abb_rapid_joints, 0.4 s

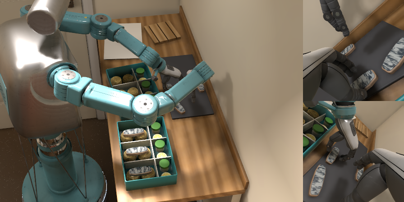R joints 87 50 -71 69 109 -75 -54, 584 -299 117, 0 0 -100, 36 93 0, 96, tips 15 -11 123, 21 105 124, 4 105 125. L joints 89 -20 -93 50 49 -68 69, 560 -178 40, 0 0 -100, -98 19 0, 43, tips 15 -18 124, 21 -76 125, 4 -76 125. Torso joints 276. Base. Camera -163 -1390 1386, 32 62 -71, 89 -45 0
T_ROB_R: MoveAbsJ [87.5,50.1,-70.5,68.8,108.5,-74.5,-54.0], vmax, fine, tool0;
T_ROB_R: g_MoveTo 96.0;
T_ROB_R: Set_thumb [14.9,-11.4,123.2];
T_ROB_R: Set_index [21.1,105.1,124.4];
T_ROB_R: Set_middle [4.3,105.4,125.4];
T_ROB_L: MoveAbsJ [89.0,-20.2,-93.4,50.2,48.7,-67.5,68.8], vmax, fine, tool0;
T_ROB_L: g_MoveTo 42.8;
T_ROB_L: Set_thumb [15.2,-17.7,124.5];
T_ROB_L: Set_index [21.0,-75.5,125.1];
T_ROB_L: Set_middle [3.8,-75.6,125.1];
Set_torso [275.7];
Set_base [0.0,0.0,0.0];

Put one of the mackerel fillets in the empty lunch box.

T_ROB_R: Set_thumb [14.8,-10.9,123.8];
T_ROB_R: Set_index [21.0,105.6,124.6];
T_ROB_R: Set_middle [4.3,104.9,125.5];
T_ROB_L: MoveAbsJ [87.9,-20.1,-94.1,50.5,47.7,-67.1,69.6], vmax, fine, tool0;
T_ROB_L: g_MoveTo 43.5;
T_ROB_L: Set_thumb [15.0,-17.1,124.4];
T_ROB_L: Set_index [21.0,-75.8,125.1];
T_ROB_L: Set_middle [3.8,-75.8,125.2];
Set_base [-0.1,-0.1,0.0];
